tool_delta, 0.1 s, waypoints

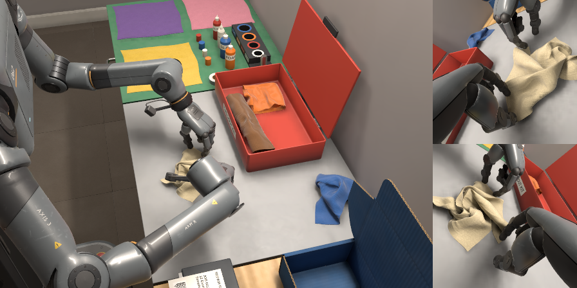R 2 948 738, 0 100 -1, 31 0 95, 16, tips 17 24 123, 26 69 124, 6 44 75, -13 41 66. L -46 951 903, -1 100 0, -88 -1 47, 19, tips 17 -22 123, 26 -70 125, 6 -44 75, -13 -40 67. Base. Camera 971, 0 72 69, 100 -1 0

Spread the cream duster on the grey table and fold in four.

R500500503500500500499t500500500i501500500m500500500r500500499 L499500503500500500501t500499500i500499500m500501499r500500500 B500500500
